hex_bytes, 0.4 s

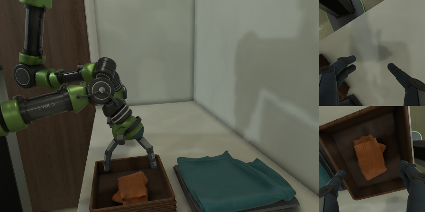R -97 369 635, 0 100 0, -100 0 2, 123, tips 0 -71 145, 12 70 147, -12 70 147. L -178 343 947, 0 100 0, 37 0 93, 72, tips 0 45 146, 12 -44 146, -12 -44 147. Base. Camera 469, -1 28 96, 100 3 0

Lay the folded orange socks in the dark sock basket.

8017FC6CC8008008000638008008008008008008008008008008008008008008006C2800800800800800800800800800800800800
